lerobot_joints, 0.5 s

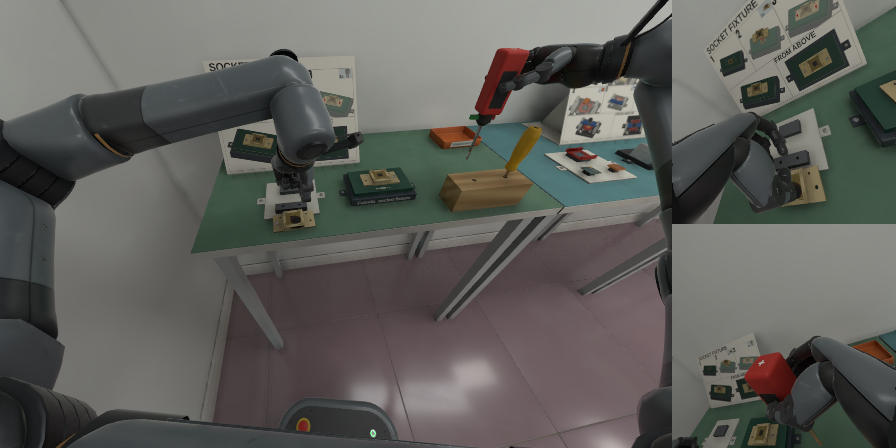R joints 57 61 -13 55 -66 77 -161, 662 -285 272, -8 90 -44, 100 7 -3, 36, tips 18 19 124, 26 71 125, 6 71 124, -15 71 121. L joints 87 62 -65 110 -114 103 -84, 524 113 79, 0 0 -100, -83 -56 0, 7, tips 17 -30 108, 25 -63 109, 6 -44 74, -13 -40 67. Torso joints 527. Base. Camera 131 5 402, 69 5 -73, 7 -100 0
{"right_j1.pos": 56.7, "right_j2.pos": 61.0, "right_j3.pos": -13.3, "right_j4.pos": 55.2, "right_j5.pos": -66.1, "right_j6.pos": 77.4, "right_j7.pos": -160.7, "right_grip.pos": 37, "right_thumb_x.pos": 18.3, "right_thumb_y.pos": 18.7, "right_thumb_z.pos": 123.5, "right_index_x.pos": 25.7, "right_index_y.pos": 70.9, "right_index_z.pos": 124.6, "right_middle_x.pos": 5.6, "right_middle_y.pos": 71.0, "right_middle_z.pos": 124.1, "right_ring_x.pos": -14.7, "right_ring_y.pos": 70.8, "right_ring_z.pos": 121.1, "left_j1.pos": 86.9, "left_j2.pos": 61.8, "left_j3.pos": -64.5, "left_j4.pos": 109.8, "left_j5.pos": -114.2, "left_j6.pos": 102.5, "left_j7.pos": -84.5, "left_grip.pos": 7, "left_thumb_x.pos": 17.2, "left_thumb_y.pos": -29.9, "left_thumb_z.pos": 107.7, "left_index_x.pos": 25.4, "left_index_y.pos": -62.5, "left_index_z.pos": 109.4, "left_middle_x.pos": 5.6, "left_middle_y.pos": -43.7, "left_middle_z.pos": 74.5, "left_ring_x.pos": -13.1, "left_ring_y.pos": -40.2, "left_ring_z.pos": 66.5, "t1.pos": 526.7, "forward.pos": 0.0, "left.pos": 0.0, "turn_left.pos": 0.0}

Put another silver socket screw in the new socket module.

{"right_j1.pos": 56.7, "right_j2.pos": 61.1, "right_j3.pos": -13.3, "right_j4.pos": 55.2, "right_j5.pos": -66.1, "right_j6.pos": 77.4, "right_j7.pos": -160.7, "right_grip.pos": 22, "right_thumb_x.pos": 21.7, "right_thumb_y.pos": 53.7, "right_thumb_z.pos": 112.6, "right_index_x.pos": 23.7, "right_index_y.pos": 51.0, "right_index_z.pos": 118.6, "right_middle_x.pos": 5.6, "right_middle_y.pos": 59.0, "right_middle_z.pos": 119.4, "right_ring_x.pos": -14.7, "right_ring_y.pos": 66.2, "right_ring_z.pos": 120.2, "left_j1.pos": 82.9, "left_j2.pos": 73.9, "left_j3.pos": -64.1, "left_j4.pos": 119.8, "left_j5.pos": -111.9, "left_j6.pos": 101.9, "left_j7.pos": -81.4, "left_grip.pos": 7, "left_thumb_x.pos": 17.1, "left_thumb_y.pos": -30.0, "left_thumb_z.pos": 107.0, "left_index_x.pos": 25.7, "left_index_y.pos": -63.3, "left_index_z.pos": 108.8, "left_middle_x.pos": 5.6, "left_middle_y.pos": -43.8, "left_middle_z.pos": 74.3, "left_ring_x.pos": -13.2, "left_ring_y.pos": -40.6, "left_ring_z.pos": 66.5, "t1.pos": 527.0, "forward.pos": 0.0, "left.pos": 0.0, "turn_left.pos": 0.0}
